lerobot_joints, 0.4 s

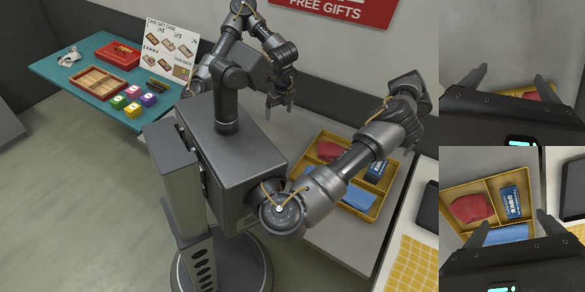R joints 109 -5 -132 44 -73 44 111, 672 -125 177, 0 0 -100, 45 -90 0, 100. L joints 123 35 -120 130 -66 14 -88, 421 241 162, 0 0 -100, 100 0 0, 100. Torso joints 680. Base. Camera -186 -491 979, 27 62 -74, 90 -44 -4
{"right_j1.pos": 109.2, "right_j2.pos": -4.6, "right_j3.pos": -131.5, "right_j4.pos": 43.9, "right_j5.pos": -73.0, "right_j6.pos": 43.6, "right_j7.pos": 111.5, "right_grip.pos": 91, "left_j1.pos": 123.1, "left_j2.pos": 34.7, "left_j3.pos": -119.6, "left_j4.pos": 130.1, "left_j5.pos": -65.8, "left_j6.pos": 14.4, "left_j7.pos": -88.4, "left_grip.pos": 91, "t1.pos": 679.8, "forward.pos": 0.0, "left.pos": 0.0, "turn_left.pos": 0.0}

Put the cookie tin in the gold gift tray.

{"right_j1.pos": 109.2, "right_j2.pos": -4.3, "right_j3.pos": -131.5, "right_j4.pos": 44.0, "right_j5.pos": -73.1, "right_j6.pos": 43.4, "right_j7.pos": 111.4, "right_grip.pos": 91, "left_j1.pos": 123.1, "left_j2.pos": 34.7, "left_j3.pos": -119.6, "left_j4.pos": 130.1, "left_j5.pos": -65.8, "left_j6.pos": 14.4, "left_j7.pos": -88.4, "left_grip.pos": 91, "t1.pos": 679.8, "forward.pos": -0.2, "left.pos": 0.0, "turn_left.pos": 0.0}
